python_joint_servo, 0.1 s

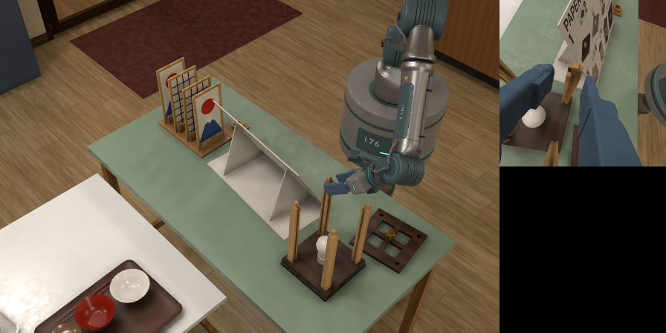R joints -14 40 93 -35 79 -36, 539 -18 282, -28 -65 -71, -92 39 1, 37. Torso joints 282. Base. Camera 1639 243 1467, -63 -31 -71, -43 90 -1
arm.servo_j([-0.243, 0.705, 1.630, -0.611, 1.381, -0.633])
arm.gripper.move(0.037)
torso.move(0.282)
base.move(0.000, 0.000, 0.000)

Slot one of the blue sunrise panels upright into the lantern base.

arm.servo_j([-0.212, 0.600, 1.681, -0.581, 1.362, -0.633])
